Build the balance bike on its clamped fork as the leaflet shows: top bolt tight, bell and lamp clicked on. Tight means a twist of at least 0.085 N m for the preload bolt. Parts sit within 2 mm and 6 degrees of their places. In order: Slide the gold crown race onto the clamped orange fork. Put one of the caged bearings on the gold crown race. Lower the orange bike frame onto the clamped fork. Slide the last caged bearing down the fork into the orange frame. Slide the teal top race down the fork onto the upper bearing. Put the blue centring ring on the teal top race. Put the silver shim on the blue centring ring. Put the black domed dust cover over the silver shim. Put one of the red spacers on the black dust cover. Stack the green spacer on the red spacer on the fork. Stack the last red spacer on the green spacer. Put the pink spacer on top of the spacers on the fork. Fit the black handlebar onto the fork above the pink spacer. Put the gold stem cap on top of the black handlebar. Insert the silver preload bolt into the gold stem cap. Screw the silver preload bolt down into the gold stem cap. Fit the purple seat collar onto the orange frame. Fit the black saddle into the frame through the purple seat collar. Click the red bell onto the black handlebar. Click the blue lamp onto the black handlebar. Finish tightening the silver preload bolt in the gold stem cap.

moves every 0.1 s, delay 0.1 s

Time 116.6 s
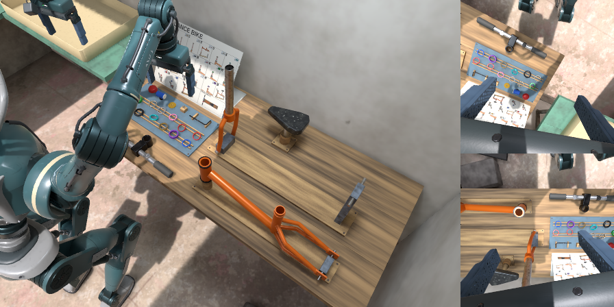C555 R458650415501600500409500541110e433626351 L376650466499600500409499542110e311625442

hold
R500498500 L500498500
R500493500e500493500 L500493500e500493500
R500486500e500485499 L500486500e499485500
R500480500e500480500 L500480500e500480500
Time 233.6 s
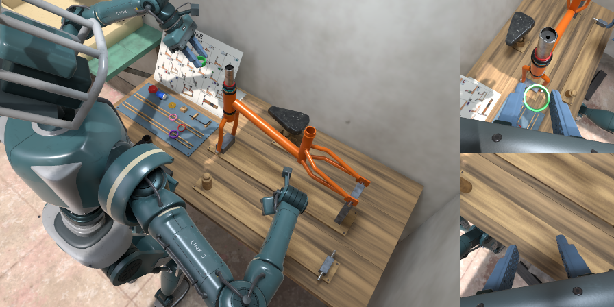C555 R532726363496593537599499512054e499655279 L477663456555582484467503406034e379650486

L536485487497491499500
L543493486
L537501489
L526506494
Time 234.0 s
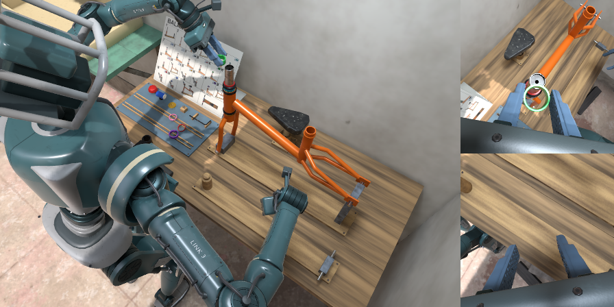C555 R532726363496593537599499512054e499655279 L494658450557581487477500403034e394644480

L513505498
L504502500
hold
hold
L499503500
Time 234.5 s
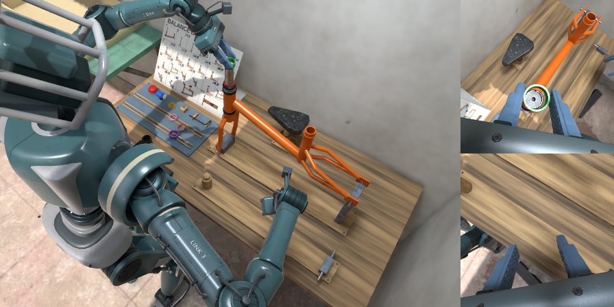C555 R532726363496593537599499512054e499655279 L499659449557581487477500403034e400644477

L499507501
L500509501
L500512501
L500519500
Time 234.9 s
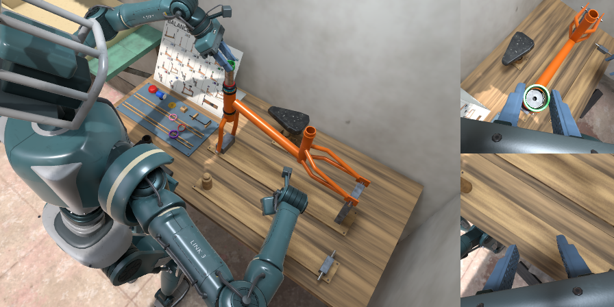C555 R532726363496593537599499512054e499655279 L499662449558581487477500403034e400645477

L500525500
L500525500
L500523500
L500516500
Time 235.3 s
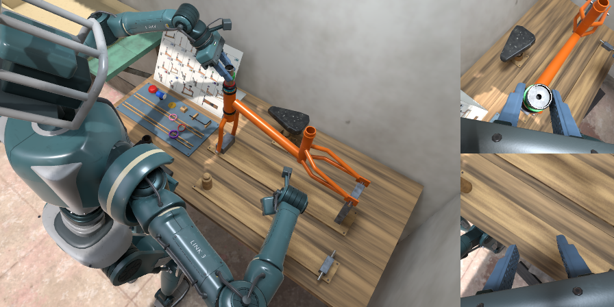C555 R532726363496593537599499512054e499655279 L499673449558581487477500403034e398650479

L500510500
L500505500
hold
hold
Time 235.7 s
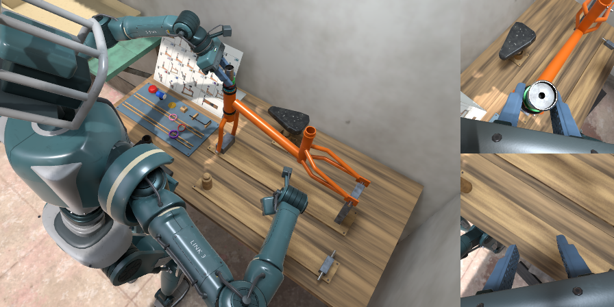C555 R532726363496593537599499512054e499655279 L499677449558581487477500403034e398653479

hold
L500500500500500500511
hold
hold
hold
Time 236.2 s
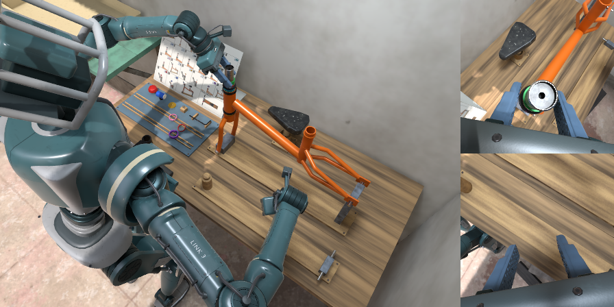C555 R532726363496593537599499512054e499655279 L499677449558581487477500403045e398653479

L491499502
L476497505
L467498507500501500500
L465504508501504501500
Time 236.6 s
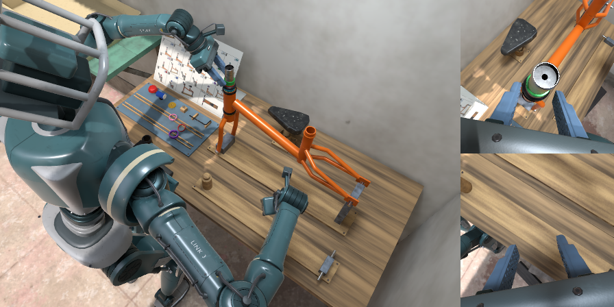C555 R532726363496593537599499512054e499655279 L492676451558581487477500403045e394653481

L471511507502509501500
L480517505502514501500
L487522503503517501500
L489524503503519502500
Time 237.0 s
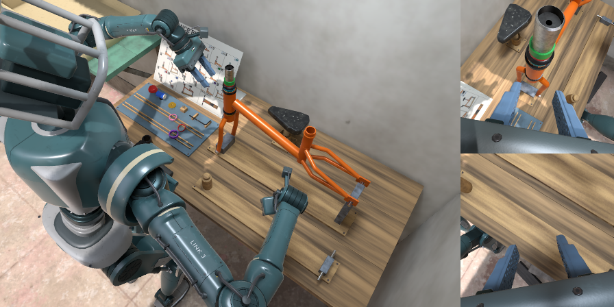C555 R531726363496593537599499512054e499655279 L481681454554582480462503407045e382657486

L489526503503519502500
L488526503503518501500
L487526504504518501500
L487526504504518501500
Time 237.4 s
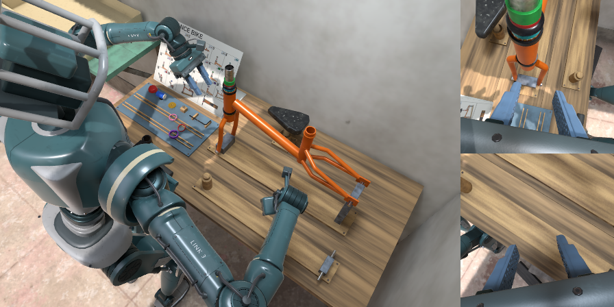C555 R532726363496593537599499512054e499655279 L476691455547584471440506420045e379664486

L488526504503518502500
L488526504503519502500
L488526504503519501500
L487526504504518501500
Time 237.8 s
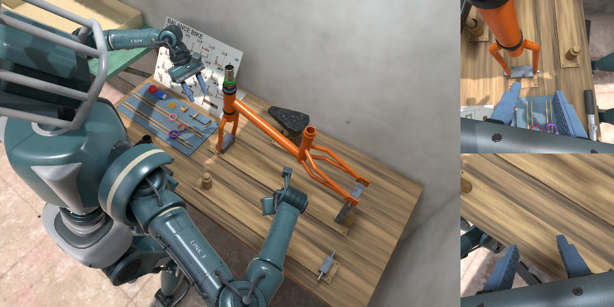C555 R532726363496593537599499512054e499655279 L470704457535586463418509443045e377669486

L487525505504518501500
L487525505503518501500
L487526504503518502500
L487527505504519502500
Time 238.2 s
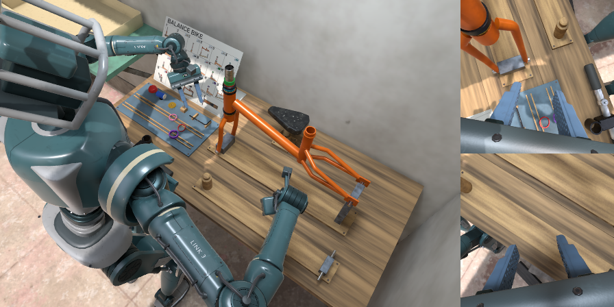C555 R532726363496593537599499512054e499655279 L465716459523589460406510468045e377673485

L487525505504519501500
L487525505503518501500
L487526506503518501500
L487526506503518501500
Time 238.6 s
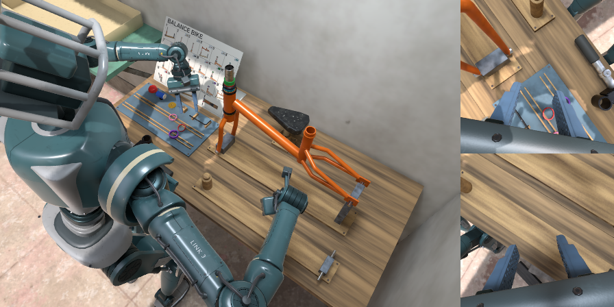C555 R532726363496593537599499512054e499655279 L459727462510591460401509496045e378676484

L487525506504518501500
L487525506504518501500
L488525506503518502500
L488525506503518502500
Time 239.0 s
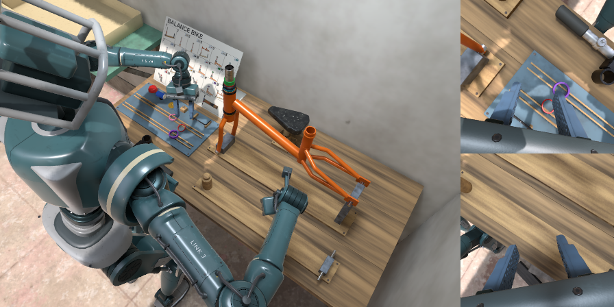C555 R532726363496593537599499512054e499655279 L453739465498593464403507524045e379679482

L489521505504518501500
L491517505504519501500
L491521508503515501500
L489532512501509501500
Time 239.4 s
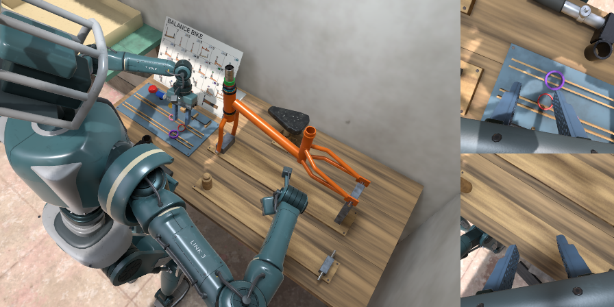C555 R532726363496593537599499512054e499655279 L449748467487595471414504550045e382681481

L489535513501504500500
L492530513
L496520510
L498509505
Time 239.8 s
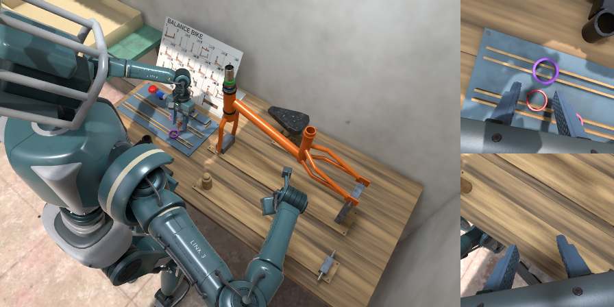C555 R532726363496593537599499512054e499655279 L446760473485595473417503555045e382686479

L499502502
hold
hold
L501506501500500499500
L502512503501500498500
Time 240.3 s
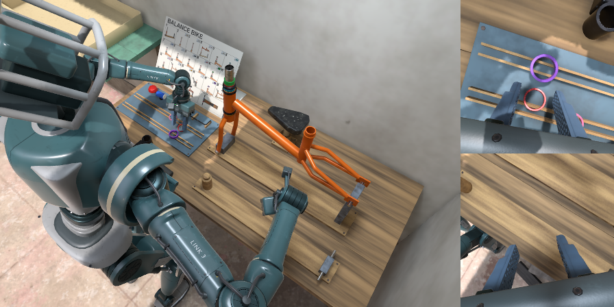C555 R532726363496593537599499512054e499655279 L445763474486595473417503555045e382687478

L502513503
L502511502
L501506501
hold
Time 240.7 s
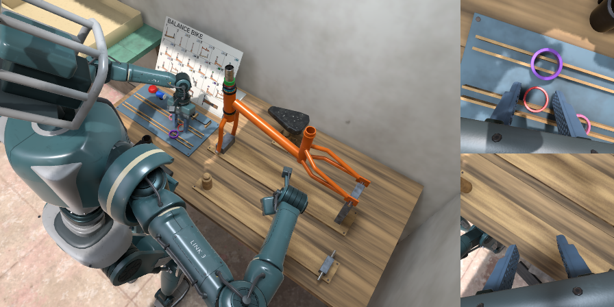C555 R532726363496593537599499512054e499655279 L446768475487596474417504555045e383689477

L500500501
L500500500500500500484
L500500500
hold
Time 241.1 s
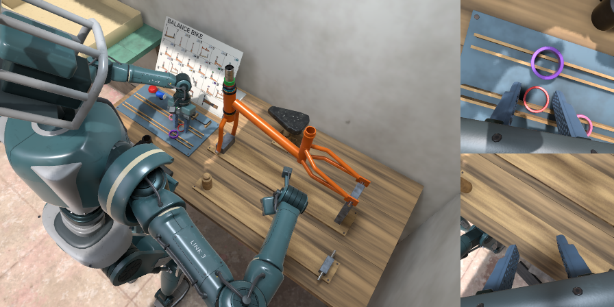C555 R532726363496593537599499512054e499655279 L446768475487596474417504555045e383689477

hold
hold
L500500500500500500493
L500500500500500500504
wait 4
L497485496
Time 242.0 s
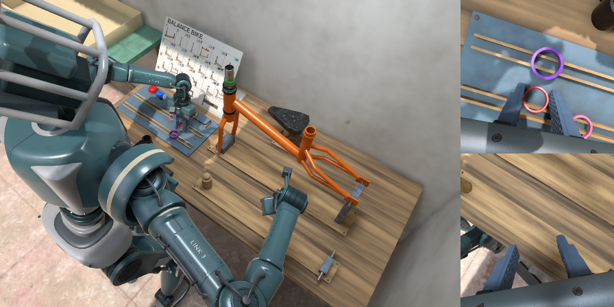C555 R532726363496593537599499512054e499655279 L446768475487596474417504555034e383689477

L495469492
L498462491500498499500
L503463491499494500500
L507468492497489500500
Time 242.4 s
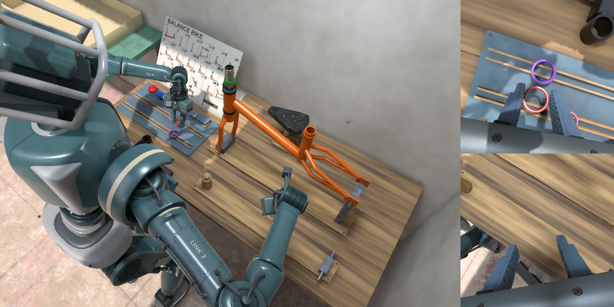C555 R531726363496593537599499512054e499655279 L445756472489596474415504553034e379684480

L510474493496484499500
L512473493496482499500
L514468493496481499500e496489504
L514466492496481499500e496486505
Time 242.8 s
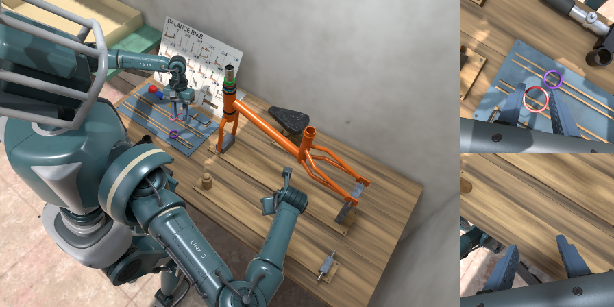C555 R532726363496593537599499512054e499655279 L449742469497594467405507531034e377681482

L514467492496481499500
L515466492496482498500
L515466493496482498500
L515467494497481499500
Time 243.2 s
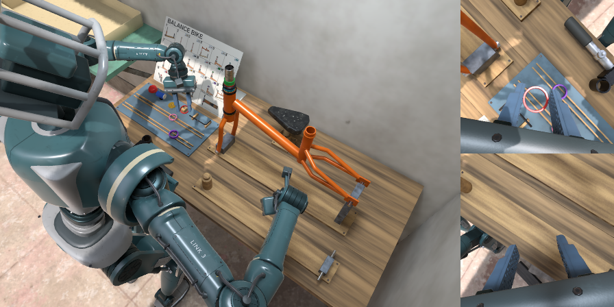C555 R532726363496593537599499512054e499655279 L455727465509592462401510503034e375675484

L515467493496481499500
L515466493496481499500
L514467494496482499500
L515466494496482499500
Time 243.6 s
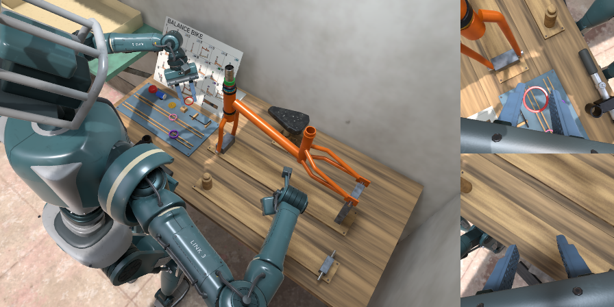C555 R532726363496593537599499512054e499655279 L461714462519590461403511477034e375671486

L515467494497482499500
L515467494497481498500
L515466494496481498500
L514466495496482499500
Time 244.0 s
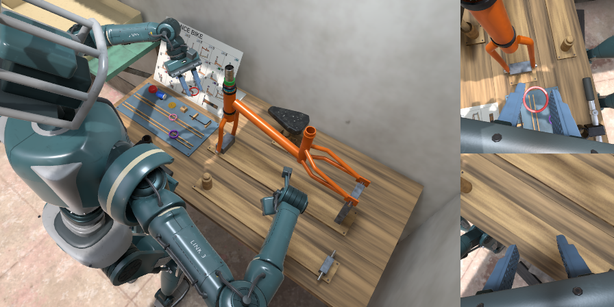C555 R532726363496593537599499512054e499655279 L468698459533587464416510447034e376665486

L514466495496482499500
L514467494496481498500
L514467494497481499500
L514466495497482499500
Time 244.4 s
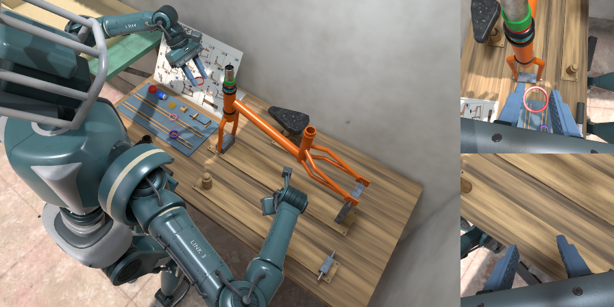C555 R532726363496593537599499512054e499655279 L474683456544584470434508425034e378659486

L515466495496481498500
L514467495496481498500
L513468496496482499500
L512475497496482499500
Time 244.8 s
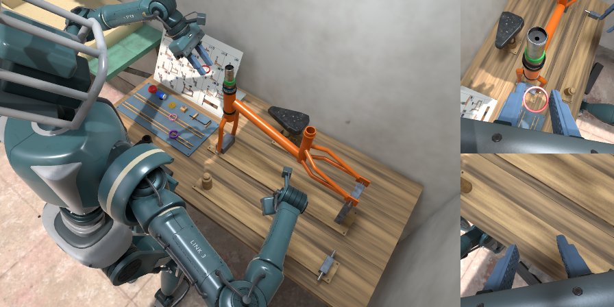C555 R532726363496593537599499512054e499655279 L480668454553582479458504410034e382651485

L513482497497482499500
L525486494498489499500
L537488491499496500500
L536497491
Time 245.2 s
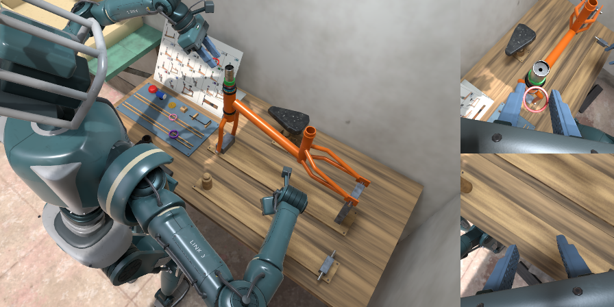C555 R531726363496593537599499512054e499655279 L489660451557581486477500403034e389644482

L527504494
L514504497
L504502499
hold
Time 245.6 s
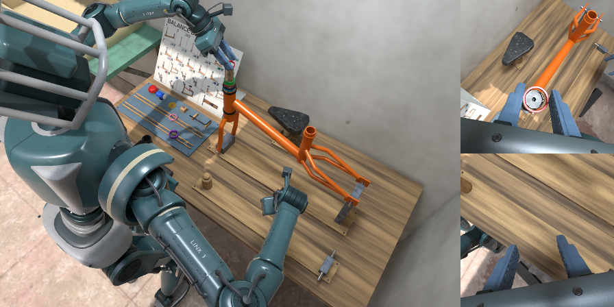C555 R532726363496593537599499512054e499655279 L499660449557581487477500403034e400642477

hold
L500504501
L500508502
L500512501
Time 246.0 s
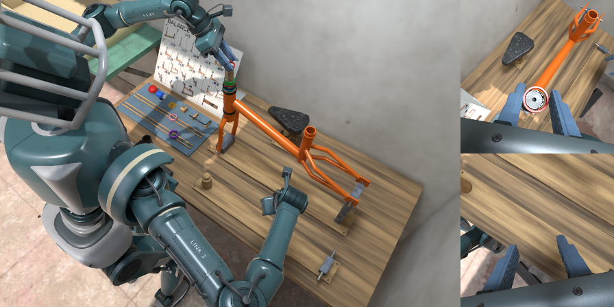C555 R532726363496593537599499512054e499655279 L499662449557581487477500403034e400643477

L500515500
L500520500
L500522500e496508503
L500519500
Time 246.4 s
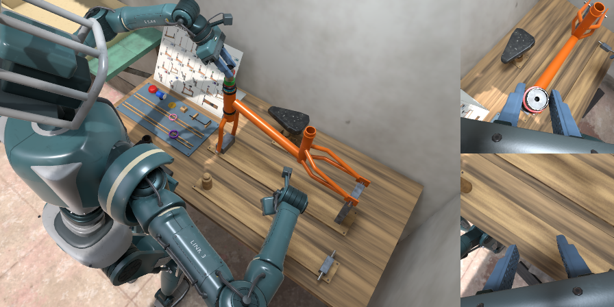C555 R532726363496593537599499512054e499655279 L499669449557581487477500403034e399646478

L500512500
hold
L500501500
L500500500
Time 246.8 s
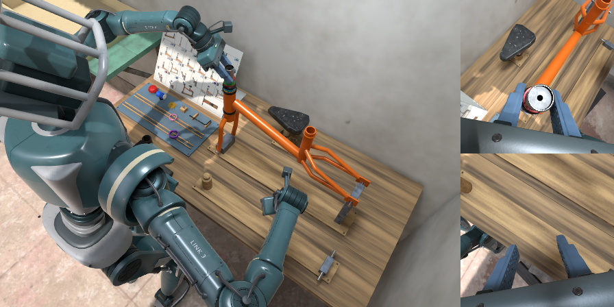C555 R532726363496593537599499512054e499655279 L499674449557581487477500403034e398648479

hold
L500500500500500500511
hold
hold
hold
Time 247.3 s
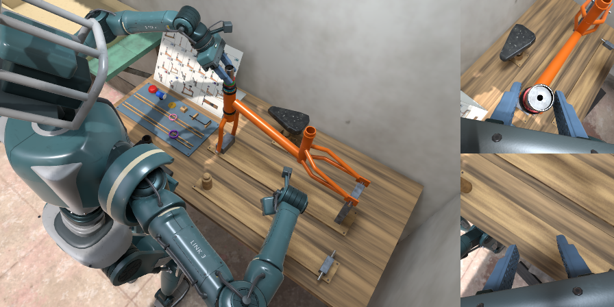C555 R532726363496593537599499512054e499655279 L499674449557581487477500403045e398648479

L497500501
L485498504
L470497507
L461504511
L460516515
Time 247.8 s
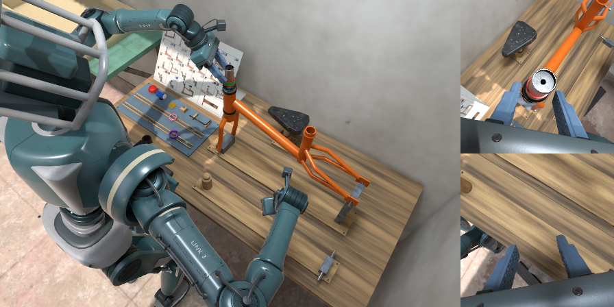C555 R532726363496593537599500512054e499655279 L492673451557581487477500403045e392649482

L466530517500501500500
L472541518500502500500
L475545519500502501500
L476545520500502501500
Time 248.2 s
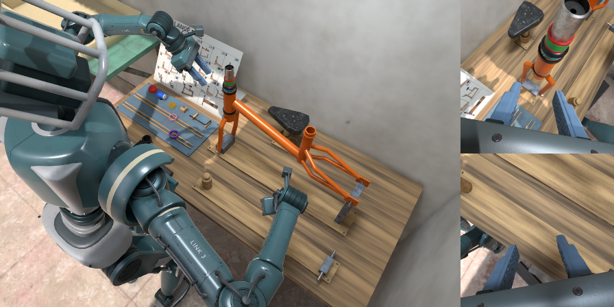C555 R532726363496593537599499512054e499655279 L477685458558581486476500403045e375657487

L476544520
L476544519500501500500
L475544519500502500500
L475545519
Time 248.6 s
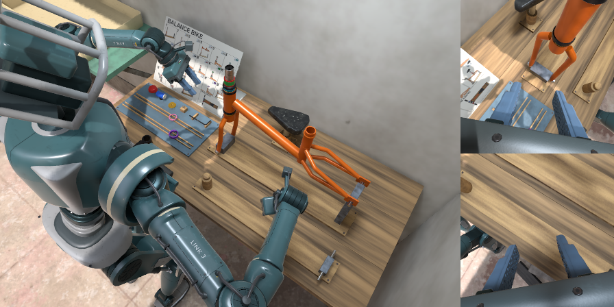C555 R532726363496593537599499512054e499655279 L467704467557581485474500403045e361667488

L476544519500501501500e476512495
L476544519500502501500
L475544519
L475544519500501500500
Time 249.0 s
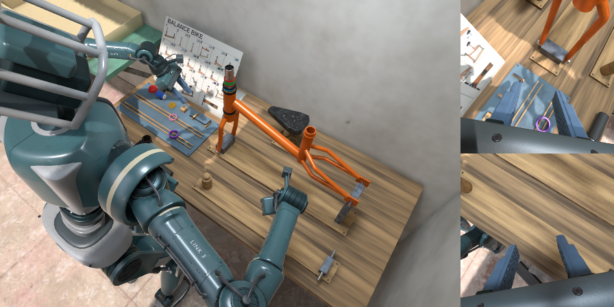C555 R532726363496593537599499512054e499655279 L457724476556581483471500404045e350673485

L476543519500502500500
L476544519
L477545518500501500500
L479545516
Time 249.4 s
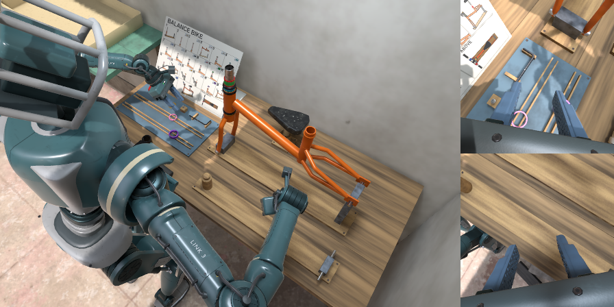C555 R532726363496593537599499512054e499655279 L446743485556581482470500405045e343679482

L484537512
L489527508
L494515504
L499505502
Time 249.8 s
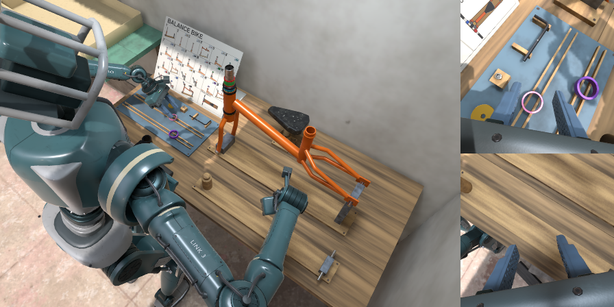C555 R532726363496593537599499512054e499655279 L439760491556581482469500405045e342686479

hold
hold
L500506499
L500513499
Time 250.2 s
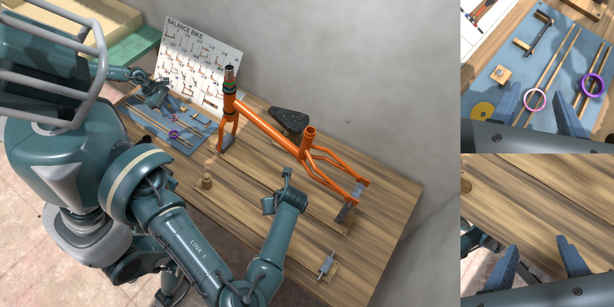C555 R532726363496593537599499512054e499655279 L439761491556581482469500405045e342686479

L500514499
L500511499
hold
hold
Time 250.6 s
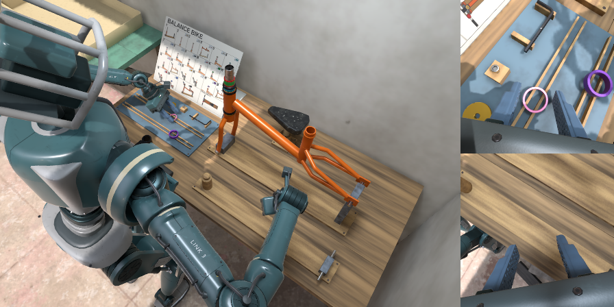C555 R532726363496593537599499512054e499655279 L439766491556581482469500405045e344689478

L501500500
L500500501500501500484
L500500500
hold
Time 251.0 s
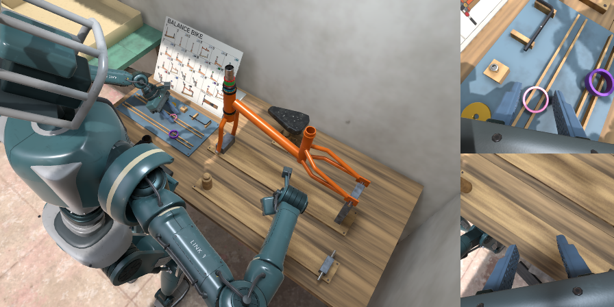C555 R532726363496593537599499512054e499655279 L439767491556581482469500405044e344689478

hold
hold
L500500500500500500494
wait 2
L500485501
L502469500
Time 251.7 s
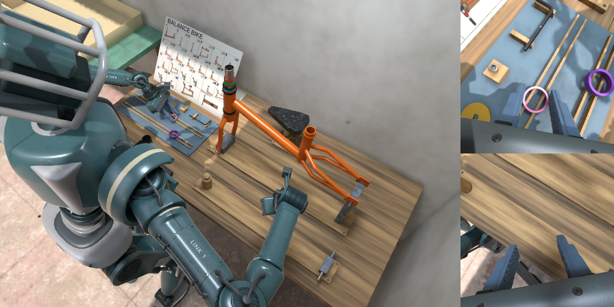C555 R532726363496593537599499512054e499655279 L439766491556581481468500405034e344689478

L506458496500499500500e493478508
L512454491
L517453487500499500500
L520455484500499500500
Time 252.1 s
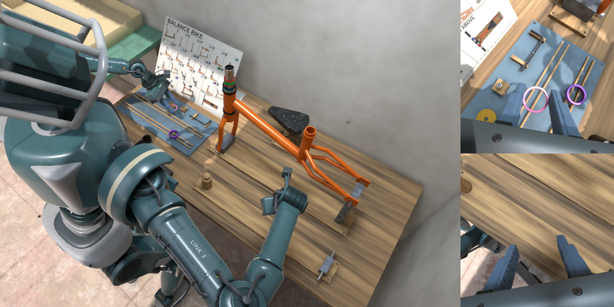C555 R532726363496593537599499512054e499655279 L442747488556581482469500405034e341681481

L522455484500499500500
L522455483500499500500
L522455483500499500500
L522456483499499500500
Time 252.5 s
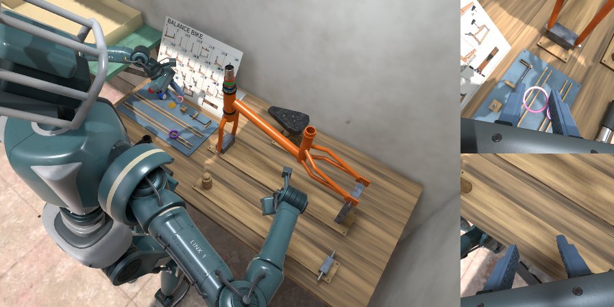C555 R532726363496593537599499512054e499655279 L451728480556581483471500404033e345675484

L522455483499499500500
L522456483500499500500e521482507
L522455483500498499500e523480506
L522456483
